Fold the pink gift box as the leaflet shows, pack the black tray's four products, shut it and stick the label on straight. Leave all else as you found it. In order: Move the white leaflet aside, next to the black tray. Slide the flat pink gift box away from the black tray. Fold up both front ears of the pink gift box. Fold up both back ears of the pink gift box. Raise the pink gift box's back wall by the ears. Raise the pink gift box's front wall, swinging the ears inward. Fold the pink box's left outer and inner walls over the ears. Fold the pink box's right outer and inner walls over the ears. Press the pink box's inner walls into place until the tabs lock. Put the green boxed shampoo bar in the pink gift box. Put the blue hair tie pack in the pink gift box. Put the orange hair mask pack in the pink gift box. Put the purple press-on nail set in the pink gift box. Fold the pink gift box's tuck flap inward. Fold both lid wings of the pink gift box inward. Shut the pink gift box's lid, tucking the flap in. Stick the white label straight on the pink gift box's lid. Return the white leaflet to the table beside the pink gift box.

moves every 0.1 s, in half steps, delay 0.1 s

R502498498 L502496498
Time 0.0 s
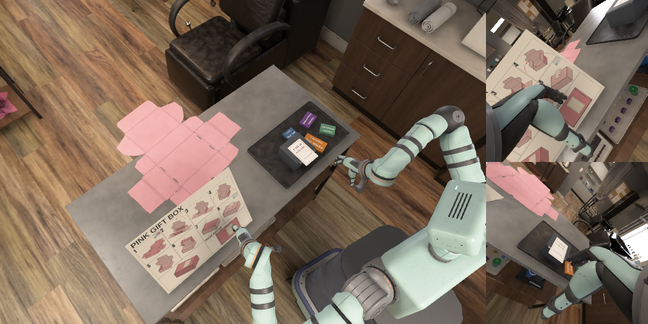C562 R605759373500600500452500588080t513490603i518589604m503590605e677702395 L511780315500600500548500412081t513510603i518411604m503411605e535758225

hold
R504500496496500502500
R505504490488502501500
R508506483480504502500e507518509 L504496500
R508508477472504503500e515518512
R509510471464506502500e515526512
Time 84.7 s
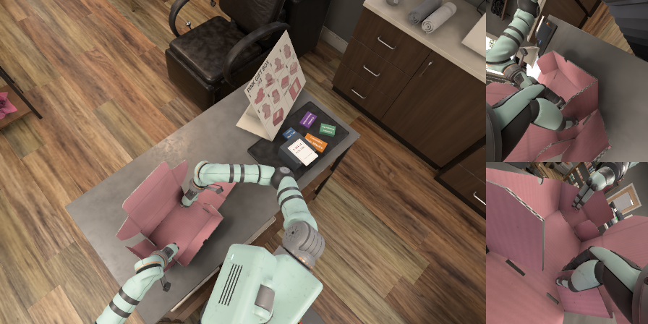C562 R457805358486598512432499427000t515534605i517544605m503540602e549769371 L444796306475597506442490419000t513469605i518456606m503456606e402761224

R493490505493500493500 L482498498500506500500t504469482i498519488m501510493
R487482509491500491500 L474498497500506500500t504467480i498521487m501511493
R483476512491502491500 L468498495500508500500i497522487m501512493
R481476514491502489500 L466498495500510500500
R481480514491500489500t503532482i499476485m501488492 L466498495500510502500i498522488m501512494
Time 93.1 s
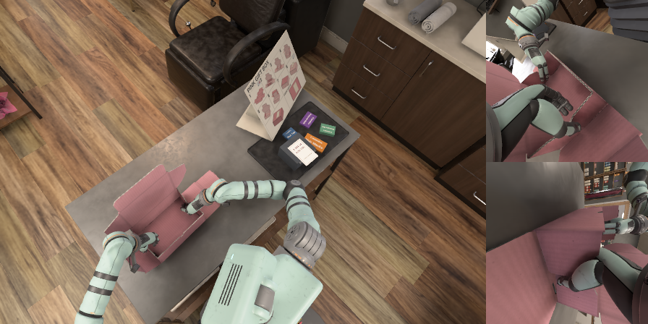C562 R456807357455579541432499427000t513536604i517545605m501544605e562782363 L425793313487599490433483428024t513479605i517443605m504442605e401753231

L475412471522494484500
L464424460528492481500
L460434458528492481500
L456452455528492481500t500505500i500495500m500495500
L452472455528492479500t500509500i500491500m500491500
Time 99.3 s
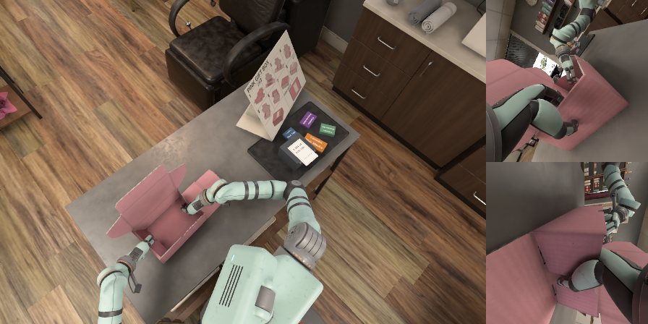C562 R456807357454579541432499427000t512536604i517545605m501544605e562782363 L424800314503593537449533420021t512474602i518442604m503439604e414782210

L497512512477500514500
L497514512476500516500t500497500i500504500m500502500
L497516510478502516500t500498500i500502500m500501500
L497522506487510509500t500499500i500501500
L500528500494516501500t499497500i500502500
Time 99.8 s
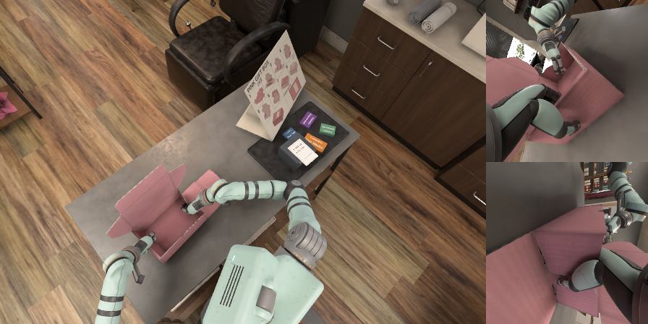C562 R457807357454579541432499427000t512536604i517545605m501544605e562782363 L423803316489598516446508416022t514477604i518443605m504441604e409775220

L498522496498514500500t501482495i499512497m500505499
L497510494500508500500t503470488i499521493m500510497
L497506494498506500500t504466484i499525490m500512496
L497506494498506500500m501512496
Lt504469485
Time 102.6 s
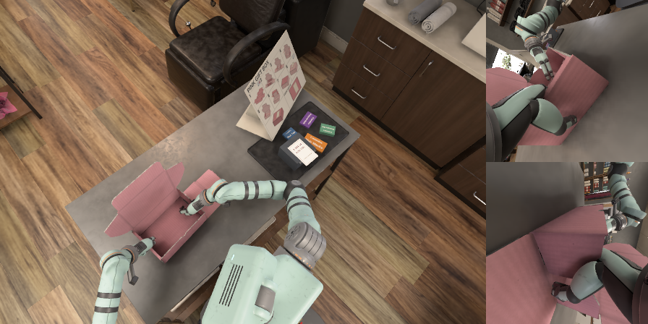C562 R456807357454579541432499426029t513517604i518559606m503558605e562782363 L422806314491598515433505426003t514467602i515451603m503450603e408774221

R498436504476498480500
R498430504472498477500
R498430502472496477500 Lt503475487
R500428502472496477500
R511438515472498481500t500501500i500498499
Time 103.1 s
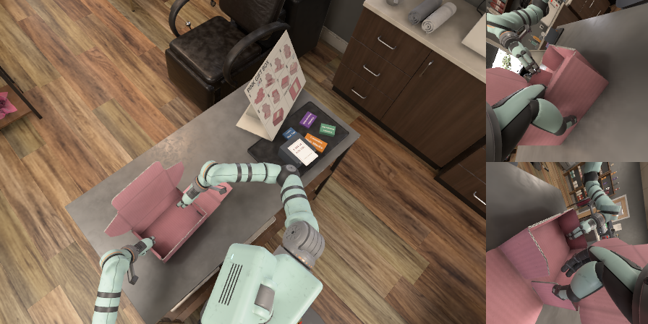C562 R456791357471594519433495426026t513520604i518559606m504559605e554767372 L422806315491598515433505426003t513467602i515451603m503450603e408774221

R529456533471500489500t500505499i500495498m500498499e509476509
R549478549474504501500t500501500i500498499m500499500
R568502565479506512500t500505499i500497499m500498499
R575516572482506516500t500508498i500495499m500497499
R575520574482508516500t500510498i500494499
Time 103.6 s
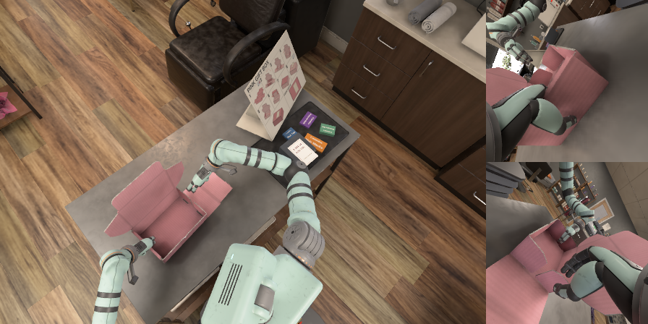C562 R469784370472596497432478430020t513523604i518555604m504557605e562762374 L422806315491598515433505426003t513467602i515451603m503450603e408774221

R575520574482508516500t499496501i500504501m500501501
R575520574484506519500
R575522572484506519500 L498500498504502496500
R575526572482508516500t500496501 L496500496513502489500
R562542560487506513500e498536482 L495500491520500484500t502475486i502519491
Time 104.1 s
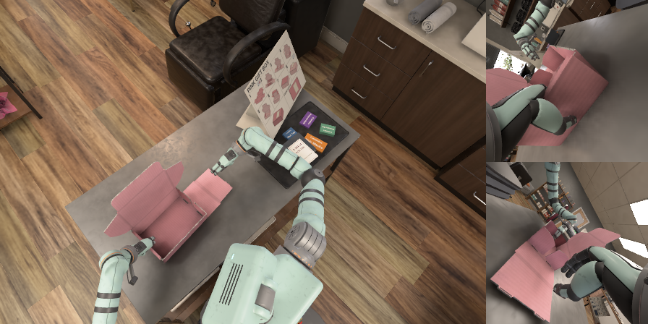C562 R487789388456589484434457439022t512522604i518557605m504557605e578767369 L422806315492598516432506427003t513467602i515451603m503450603e409775220

R544566541491504509500e476556478 L495500491522500480500
R524574520493502505500e470552479 L495502491522500482500
R508564505e473534487 L495502491519500486500
R498540496 L497500494513500489500i499518492
R498514496
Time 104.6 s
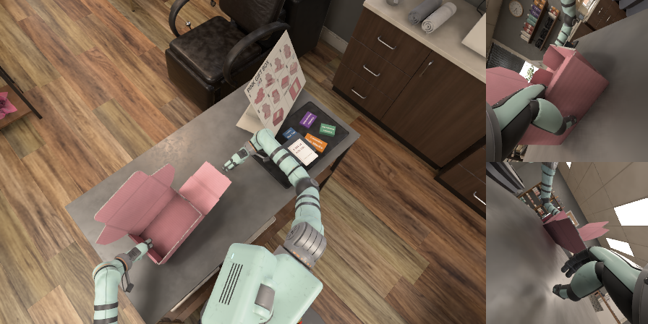C562 R497806398448583478436445446024t512521605i518558605m504558605e574778364 L421806314507594534435531430003t513466602i518451604m504450603e413782213

R500502496
Lt502475487i496517492
hold
R492496481500502498500t501498500 Li495515493m500507497
R479488450502506498500 Lt502474486i492513494
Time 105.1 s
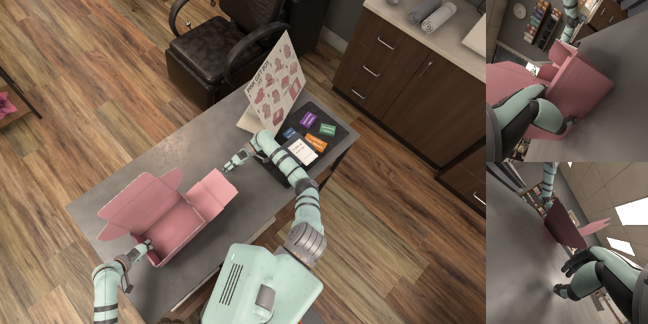C562 R497807398449583479436446446023t512522604i518558605m504558605e574779363 L421806313508593535436532430003t514467602i525453604m504450603e414782213

R466478432500508502500t502498500 L502500500498502502500
R458468436495504508500t501499500 L502500502493502505500i494515493
R457464446493500511500t500498500i500502500m500503500 L504500504487500513500i497516492m500509496
R460462454491500511500 L505498507478500520500t505478488i499516492m500508496
R468460461491500509500t500496500i500505500m500506500 L507498509473500526500t507477488i503517491
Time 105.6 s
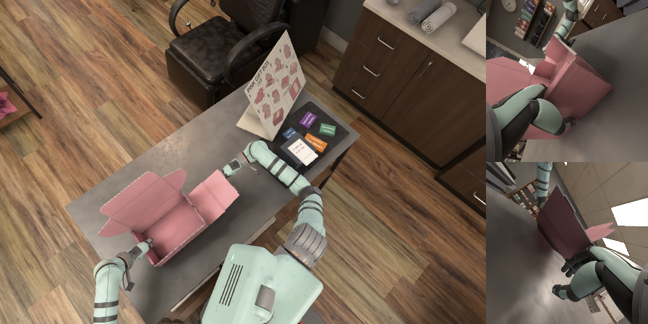C562 R487800382444580479436442450027t513519604i518559605m504559605e578784358 L421806314501596527434521428004t509467602i514451604m503449604e412780215

R475456467493500507500t500496500m500506500 L507498507471500525500t508475486i503518491
R475454469t500495500i500505500m500507500 L508498505471500525500i503517492e485468547
R470454463t500496500i500504500m500507500 L506498503471498525500t508474486
R462458454t500495500i500504500m499507499 L504498500478498520500
R457464449t500496500i500504500m499507499 Lt506479490i502513495m501504499
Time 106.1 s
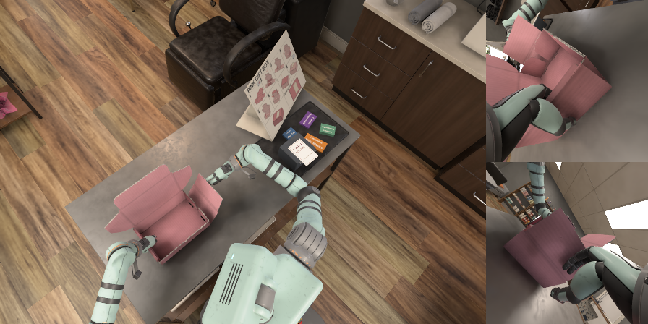C562 R479789373441577476438438452039t513514604i518565605m504567605e577784358 L422806315478598502433486427004t511468602i514452603m503450603e407770226

R457474448500500502500t500495500i500504500m500508499 Lt506481491i503512495m501503499
R459482450498500504500t500495500i500504500m500507500 L498500498498500502500t506478489i502514494m501504499
R466492458497500506500t500495500i500505500m500507500 L500500498t506475487i501516493m500506498
R477500472495500508500t500495500i500505500 Lt505474485i499517492
R482508476493500507500t500495500i500507500m500501501 L500500496504500496500
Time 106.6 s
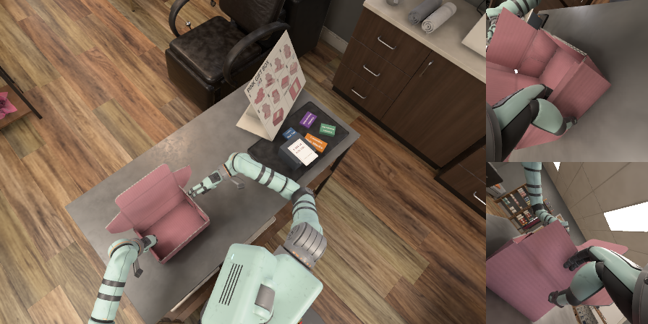C562 R468785361440576475439436453052t513508604i518569605m503575604e571786358 L422806315476597500433483427004t513468602i518452604m503450603e406768228

R480516474493500509500t500495500i500509500 L500500496511500487500t504473485i494514493
R479522472495500510500t500497500i500510500 L498500496518500482500
R479526472i501509500 L498500496522500480500
R484520480i501506500 L498498496518500484500i501517492m501506497
R493510491 L498498498509500493500
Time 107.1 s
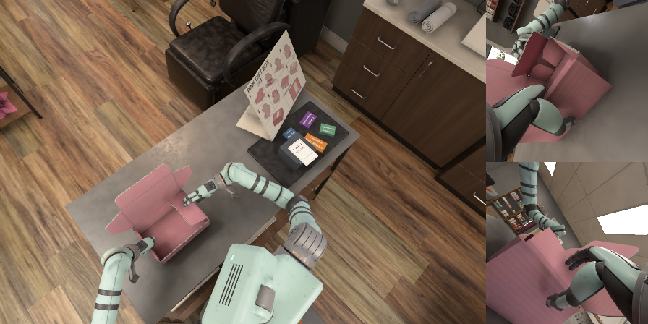C562 R463789355434570471444429457062t513503604i517579605m503576605e567793351 L422806315488599512432500426004t511467602i514452603m503450604e408773222

Rm501500500
Ri501499500
Ri500497500 Lt505475486i496516492
R503500494502502496500t500502500i500495500m500497500
R506506484507506491500i499494500
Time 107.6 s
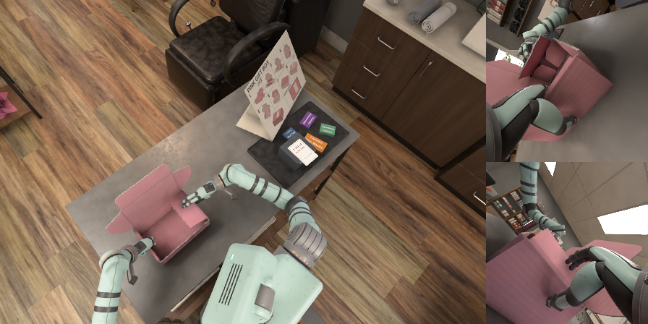C562 R462791354434570471444429457064t513502604i518580605m504577605e566794351 L421806315491598516432505426003t514467602i523452604m503450604e408774221

R506510479509510487500i500494500
R506510477510512485500t500508500i500495501m500497500 L502500498
R506514480512510481500t501518499i500489501m500494500
R501520490519504474500t501516499
R500524498521500470500t502508500i500493500
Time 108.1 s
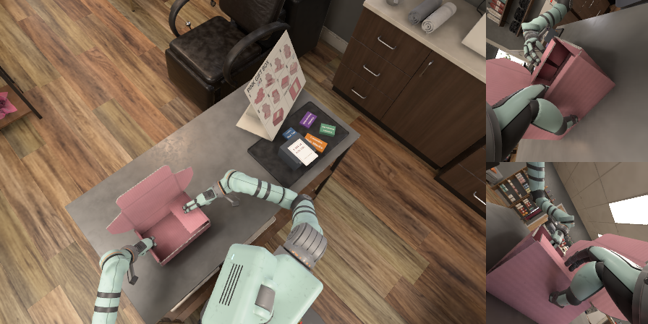C562 R463794350442579483432441457053t512508604i517575606m503574605e571792352 L422806315490598516433505426003t515467602i525453603m504450603e408774221

R504528502519498468500t503502500i500496500m500498500
R502526504517498470500 Lt504474486i492516492m500507497
R498516504517500474500t500503500i500495500m500496500
R494512503516500477500
R492510503514500477500t499504500m500495500
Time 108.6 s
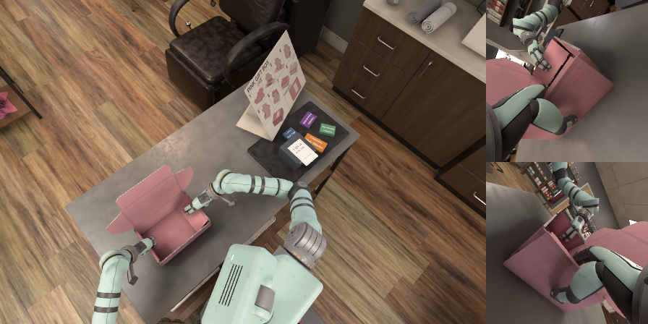C562 R464801351468595500419473448041t513515604i517569606m503570605e567783362 L422806314491598516432505427004t514467602i519451604m503449604e408774221

R490510503515500475500t500504500i500496500m500495500
R490510503516500476500t500505499i500495499m500495499
R494514501512500483500t500507499i500494499m500495500
R498520500505500492500t500509499i500494499m500496500 Li498518491m501509496
R502518498t501510498m500496500
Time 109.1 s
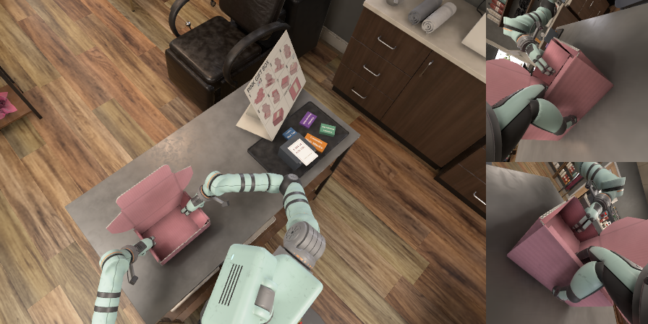C562 R462805352486598512416495446032t512519604i517563605m503564605e558777367 L422806315491598516432505427004t514467602i519451604m503449604e408774221

Rt502511498i500495500m500496500
R502504498t502512497i500495499m500495499
R502502498t503512497i500494499m500495499
R502500498t503513497i500494499m500495499
R504498496t503514497
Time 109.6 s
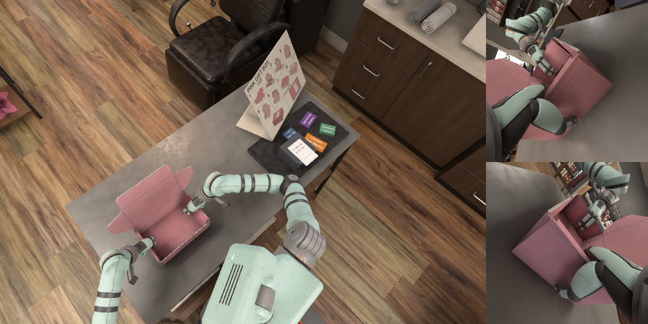C562 R463807353487598512416496446023t512523603i517558604m503560604e558777366 L422806315491598515432505427004t514467602i518451604m503449604e408774221

Rt503514496i500495499m501495499
R502498496t503515496i500493499m501494499
R504498496t503516495i500492498
Rt503516495i500491498m500493499
R502498496t503517494i500490497m500492498
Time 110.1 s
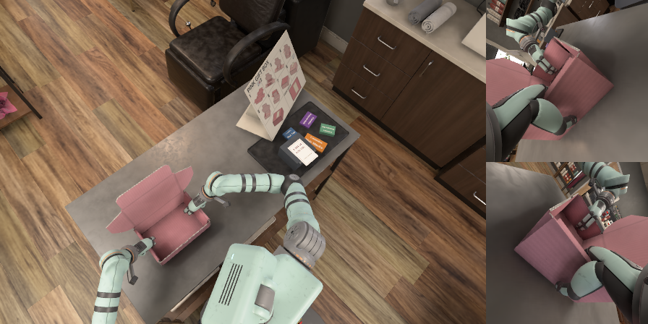C562 R464807353487598512416496446017t513527603i517556605m504558605e559777367 L422806315491598515432505427004t514467602i518451604m503449604e408774221

Rt503518494i500490497m500492498
Rt503519493i500489497m500492497
Rt503520492m500492497
Rt503521491i500490497
Rt503522491i500491497m500493498
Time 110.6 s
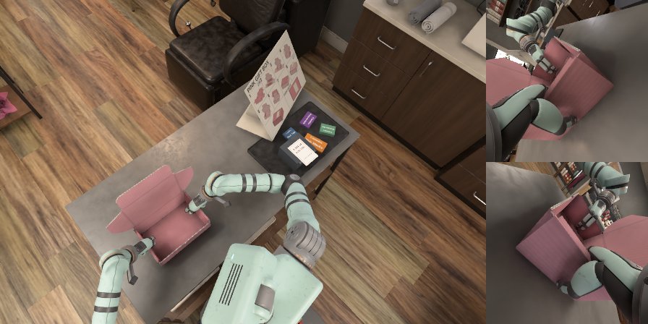C562 R464807353487598512416496446009t513530603i517551604m503553604e560777367 L422806314490598515432505427004t514467602i518452604m503449604e408774220

Rt503523490i500491497
Rt503524489m501494498
Rt504525488i499491497m501494498
Rt504525487i499491496 B500496499
Rt504526487i499490496m500493498 B499483496
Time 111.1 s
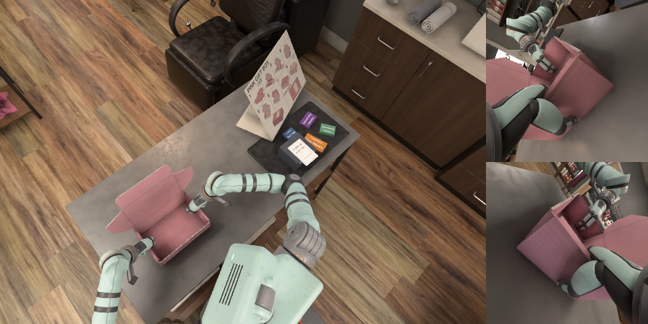C562 R465807353488598512416496446004t513532603i517548603m504550604e560777367 L422806314490598515432505427004t513467602i518452604m504450604e408774220

Rt505527486i500489495m500493497 B498468492
Rt505529485i500486494m500490496 B498458489
Rt505529484 B498457488
Rt505530483m500489495 Lt507473486i499516492 B498465490
B499480495
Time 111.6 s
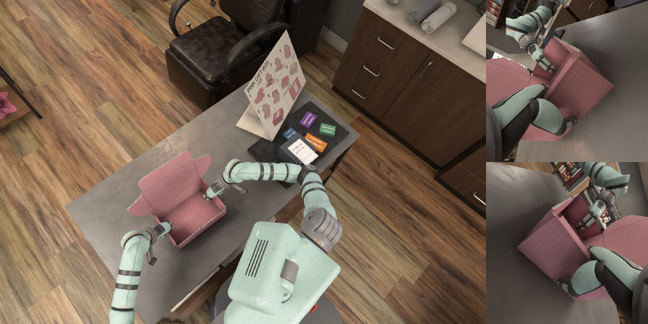C562 R483807369487598512414495449004t513532603i517548603m504550604e576777377 L439806332490598515430504429004t513468603i518453603m504450603e420774236

hold
Lt508473485i502515493
hold
hold
Li494517491m500507496
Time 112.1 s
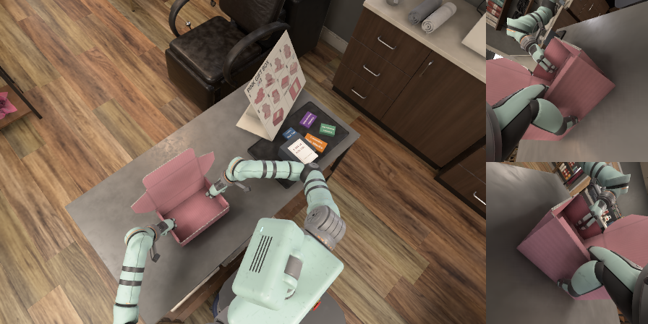C562 R484807370488598513414497449004t512532603i517548604m503550604e580777380 L439806333491598516430505429003t515468603i524454603m504451603e423774240

hold
hold
Li498516492
Li500515493
hold
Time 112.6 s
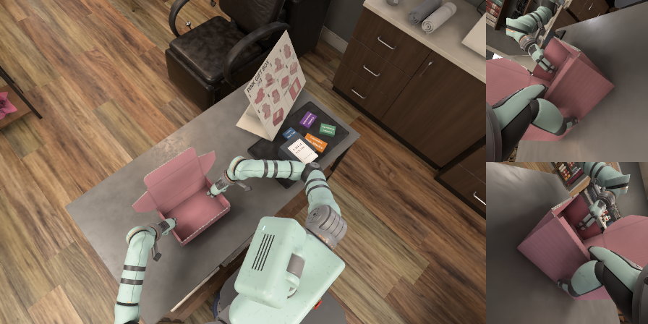C562 R485807370488598513414496449004t512532603i517548604m503550604e580777380 L440806333491598516429505429004t514468603i518453604m503450603e423774240

R485498507t505525487i500490496m501492496 L491500509500498498500t507478489i498513494m501505497
R463498525500498502500t505521490i500493497m501493497 L474500524500494498500t506482492i497510495m500504498
R450498535500496502500t504518492i500495498m501494497 L460500534502490500500t505485494i498509496m500503499
R446498539t503516494i500497499m501495498 L456500538502490500500t505487495i499506497m500502499
R448498539498498502500t503515494i500497499 L458500536502490500500t505488496i500505498
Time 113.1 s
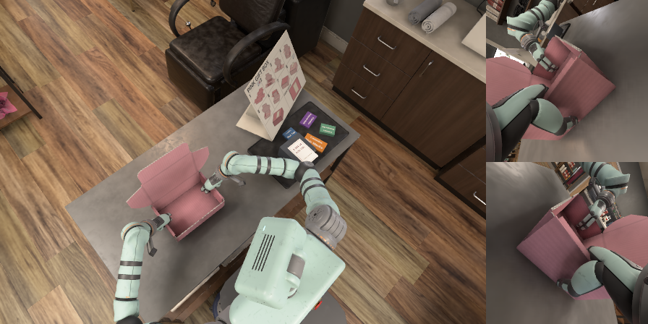C562 R477807377488598513415496448004t513532603i517548604m503550604e574776381 L433806339491598515433505426005t514469603i517453604m503450603e423773244

R448498539498496502500t503514495i500498499m500495498 L458500536502490500500t505489496i499504498m500502499
R448500539t503513495 L458500536500490500500t505490497i499504499m500501500
R448500539502498502500i500499500 L458500536500490500500
R455498532500498502500m500496498 L465500531502492500500t504491497i500503499
R466498523500498502500t503512496 L474500524502494500500
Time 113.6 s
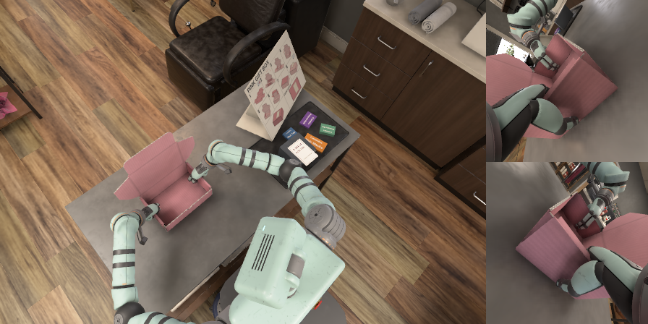C562 R465807387488599512416496446005t513531603i517549604m503550604e558773381 L423806347490598514439505421006t515469603i517452604m504449604e424771253

R485502507506500505500 L489504511503496506500
R503508490515500508500 L506510497509496515500
R512512485519500510500i500499500 L513514491510498519500
R509516489521500510500t504511497m500496499 L511518493510500521500t503492497i500502499
R505518494515500508500t502505499i500499500m500498500 L506518497509500515500t502496499i500501500m500501500
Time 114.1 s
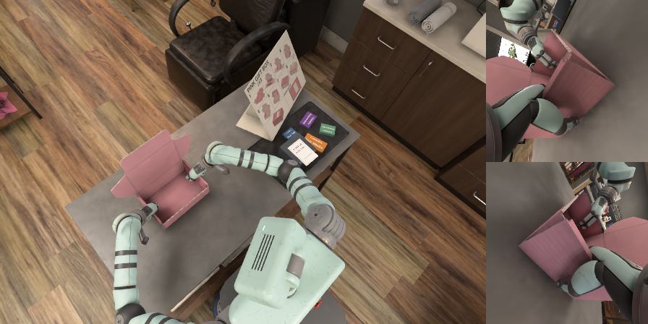C562 R462807389483596523417498445006t512532603i518549604m503551604e557773381 L420807349478596520441503419006t515469603i517452604m504449604e424772252

R502518496t500499500i500500499m500499500 L502516498503500506500t501500500i500499500m500499500
R502518498502500504500t500499500i500501500m500501500 Lt501501500
Rt500498500i500502500m500502500 Lt501501500i500498500m500498500
Ri500503500m500503499 Lt501502500i500497500m500497500
R502516500504498504500t501497499i500504500m500504499 Lm500498500
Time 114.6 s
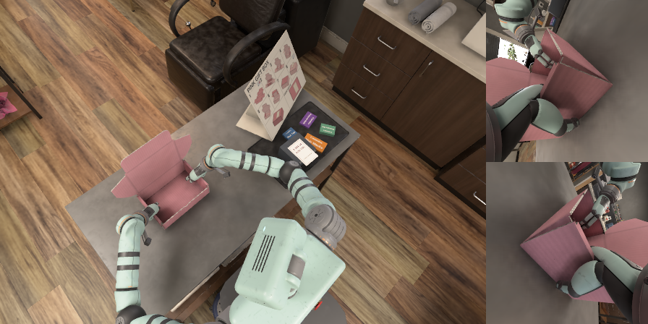C562 R462808389482595526416499445010t511529604i518550604m503553605e559774380 L420808349475595520441502419010t514472604i517450604m504448604e425773251

Ri500503500m500502499 Li500499500m500499500
Rm500501500
Rt500497501m500500501
Rt500496501i500502501m500501501 Lm500501500
R504516498508500505500t500494501i500505501m500503501 L498512498505500509500t499504501i500496501m500497501
R504518498515500508500 L500516496509500515500t499506501i500494501m500496501
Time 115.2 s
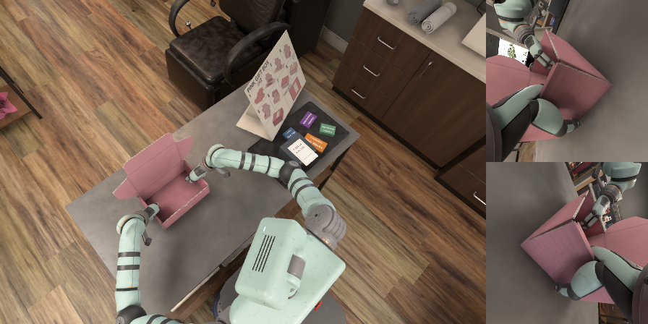C562 R462808389482595526416499445017t512525604i518554604m503555605e558774380 L421808349475595520441502419013t515473604i517449604m504446604e425773251

R504522498517498510500 L502518496509500515500t498506501
R504524498513498509500m500502500 L500522496509500513500i501496501m500497501
R504526500509498509500t501499500 L500522496509502511500t499503500
Rt501499500i500501500 Lt499501500m500500501
R504510500504498504500t501494500i500506500m500505500 L496508496504500502500t499507500i500495500m500495500
